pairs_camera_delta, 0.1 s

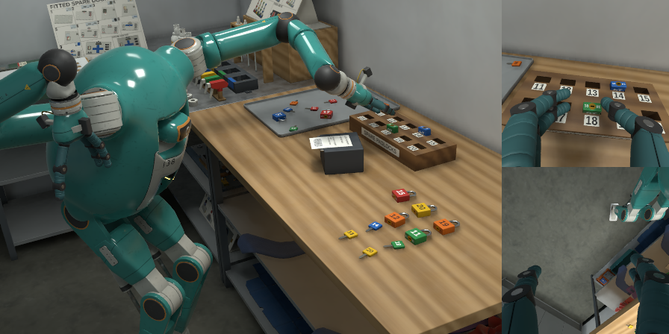R -350 19 1288, 8 89 45, 39 -44 81, 126, tips 0 -75 146, 12 74 147, -12 74 147. L 396 -172 1845, 79 32 53, 43 34 -84, 44, tips 0 31 145, 12 -30 146, -12 -30 147. Base. Camera 818, -8 -89 -45

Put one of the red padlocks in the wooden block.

R: position x=+0 y=+0 z=+0 | L: position x=-15 y=-6 z=+23 rotation rx=-19.4 ry=-9.1 rz=-5.3 grip=+1 thumb thumb_x=+0 thumb_y=+0 thumb_z=+0 index index_x=+0 index_y=+0 index_z=+0 middle middle_x=+0 middle_y=+1 middle_z=+0 | base forward=+0 left=+0 turn_left=+0.0
